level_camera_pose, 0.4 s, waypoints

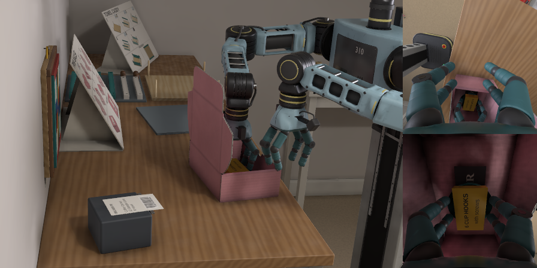R 118 617 1480, 0 100 0, 94 0 33, 66, tips 19 -42 130, 19 41 131, -19 41 131, -19 -41 131. L 226 519 1293, 0 100 0, -87 0 -49, 50, tips 19 33 131, 19 -33 131, -19 -33 131, -19 34 131. Base. Camera 661, 2 34 94, 100 -6 0
R529654620500600500594500533066t500500500i500500500m500500500r500500500 L556630573500600500413500451050t500500500i500500500m500500500r500500500 B500500500

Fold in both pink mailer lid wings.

R530647620500600500594500533068t500499500r500498500 L556630573500600500413500451027t500488500i500512500m500512500r500488500
